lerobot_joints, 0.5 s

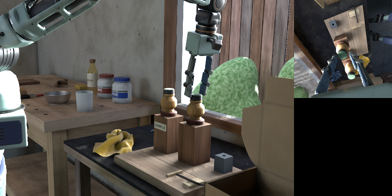R joints 35 56 60 69 145 -77 98, 630 2 1071, -2 20 -98, -99 -16 -1, 50. Torso joints 427. Base. Camera 37 -978 1260, 39 90 -19, 92 -39 1
{"j1.pos": 34.8, "j2.pos": 56.2, "j3.pos": 59.8, "j4.pos": 68.6, "j5.pos": 144.8, "j6.pos": -76.5, "j7.pos": 98.2, "grip.pos": 36, "t1.pos": 426.9, "forward.pos": 0.0, "left.pos": 0.0, "turn_left.pos": 0.0}

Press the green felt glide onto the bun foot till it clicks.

{"j1.pos": 33.9, "j2.pos": 55.7, "j3.pos": 59.9, "j4.pos": 67.7, "j5.pos": 145.2, "j6.pos": -78.0, "j7.pos": 98.7, "grip.pos": 36, "t1.pos": 426.9, "forward.pos": 0.1, "left.pos": 0.0, "turn_left.pos": 0.0}
